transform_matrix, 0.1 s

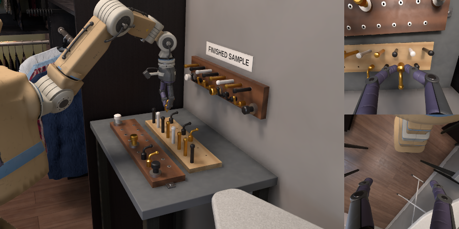R 323 -123 1105, 0 0 -100, 0 100 0, 126, tips 0 -74 146, 0 74 147. L 172 669 978, 1 0 -100, -86 51 -1, 11, tips 0 13 145, 0 -15 146. Base. Camera 919 -323 1423, -55 75 -36, 81 59 1
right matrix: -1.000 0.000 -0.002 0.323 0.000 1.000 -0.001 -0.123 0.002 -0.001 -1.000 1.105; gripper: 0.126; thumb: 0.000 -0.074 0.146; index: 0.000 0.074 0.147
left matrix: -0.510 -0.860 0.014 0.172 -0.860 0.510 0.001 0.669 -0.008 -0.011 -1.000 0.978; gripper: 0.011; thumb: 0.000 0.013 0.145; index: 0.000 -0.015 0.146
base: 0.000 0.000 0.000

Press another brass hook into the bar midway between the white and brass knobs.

right matrix: -1.000 -0.001 -0.001 0.324 -0.001 1.000 0.001 -0.123 0.001 0.001 -1.000 1.105
left matrix: -0.502 -0.865 0.013 0.144 -0.865 0.502 -0.007 0.623 -0.001 -0.014 -1.000 0.989; gripper: 0.000; thumb: 0.000 -0.017 0.126; index: 0.000 0.029 0.115
